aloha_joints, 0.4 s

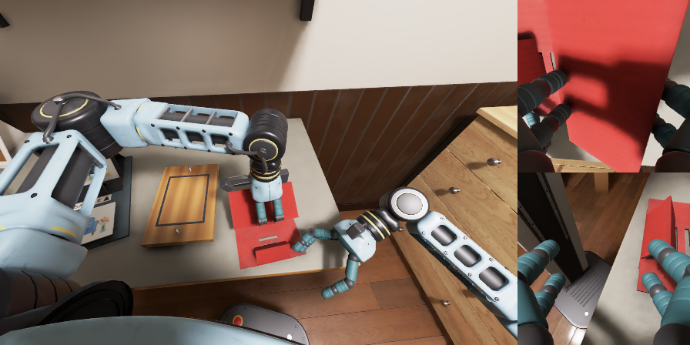R joints 25 51 -41 122 114 -87 15, 255 -75 31, -57 65 -50, 76 65 -2, 81, tips 19 -49 131, 19 49 131, -19 48 131, -19 -48 131. L joints 94 33 -91 119 -87 89 112, 363 59 56, 0 0 -100, 90 43 0, 64, tips 19 40 123, 19 -40 123, -19 -40 124, -19 40 124. Torso joints 674. Base. Head 13 50. Camera 126 17 470, 63 15 -76, 23 -97 0
[1.637, 0.578, -1.585, 2.085, -1.512, 1.560, 1.956, 0.57, 0.019, 0.040, 0.123, 0.019, -0.040, 0.123, -0.019, -0.040, 0.124, -0.019, 0.040, 0.124, 0.444, 0.886, -0.718, 2.121, 1.994, -1.522, 0.269, 0.73, 0.019, -0.049, 0.131, 0.019, 0.049, 0.131, -0.019, 0.048, 0.131, -0.019, -0.048, 0.131, 0.674, 0.000, 0.000, 0.000, 0.231, 0.867]

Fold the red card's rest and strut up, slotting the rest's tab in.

[1.620, 0.562, -1.602, 2.111, -1.539, 1.543, 1.996, 0.56, 0.019, 0.040, 0.123, 0.019, -0.039, 0.123, -0.019, -0.040, 0.124, -0.019, 0.040, 0.123, 0.452, 0.874, -0.734, 2.105, 1.986, -1.533, 0.289, 0.73, 0.019, -0.049, 0.131, 0.019, 0.048, 0.131, -0.019, 0.053, 0.131, -0.019, -0.049, 0.131, 0.673, 0.000, 0.000, 0.000, 0.230, 0.867]
